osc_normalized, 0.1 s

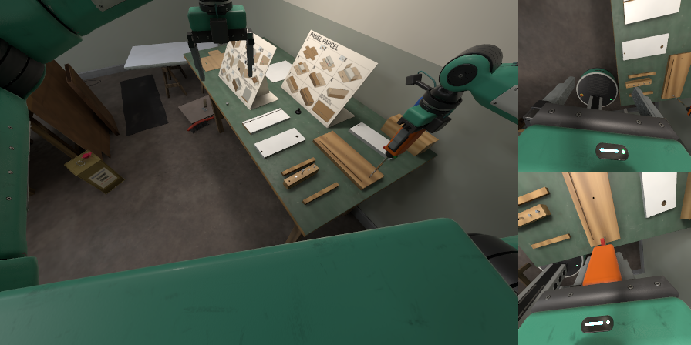R 424 -491 203, -1 -1 -100, 25 -97 1, 42. L 590 -1 363, 0 0 -100, 0 -100 0, 110. Base. Head -9 55. Camera 126 -14 581, 56 -9 -83, -15 -99 0

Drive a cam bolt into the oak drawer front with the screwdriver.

[0.000, 0.000, 0.000, 0.000, 0.000, 0.000, 0.41, 0.000, 0.000, 0.000, 0.000, 0.000, 0.000, -1.00, 0.000, 0.000, 0.000, 0.000, 0.000]
